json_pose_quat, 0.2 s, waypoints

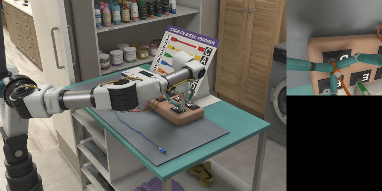R 714 -317 66, 16 26 -95, 49 82 31, 7, tips 0 -7 160, 10 4 165, -10 5 165. Base. Camera -175 -1384 832, 49 75 -44, 83 -56 -4
{"arm": {"position": [0.714, -0.317, 0.066], "rotation": [0.043, 0.264, 0.952, 0.151], "gripper": 0.007, "thumb": [0.000, -0.007, 0.160], "index": [0.010, 0.004, 0.165], "middle": [-0.010, 0.005, 0.165]}, "base": [0.000, 0.000, 0.000]}

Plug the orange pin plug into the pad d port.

{"arm": {"position": [0.713, -0.319, 0.056], "rotation": [0.040, 0.264, 0.952, 0.149], "gripper": 0.005, "thumb": [0.000, 0.000, 0.157], "index": [-0.012, -0.007, 0.152], "middle": [0.012, -0.007, 0.151]}}
